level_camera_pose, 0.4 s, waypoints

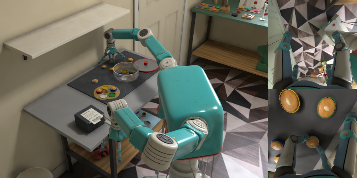R -163 1058 1862, 1 100 1, -43 0 90, 32, tips 0 -22 124, 96 0 109, 0 23 124, -96 0 109. L -68 935 897, -1 100 0, -8 0 100, 126, tips 0 73 123, 73 0 123, 0 -73 123, -73 0 123. Base. Camera 1081, 0 57 82, 100 0 0
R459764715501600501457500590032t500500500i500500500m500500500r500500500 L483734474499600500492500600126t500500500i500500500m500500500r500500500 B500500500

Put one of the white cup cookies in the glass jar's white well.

R461758712501600501453500588016t500508497i492500507m500489496r508500507
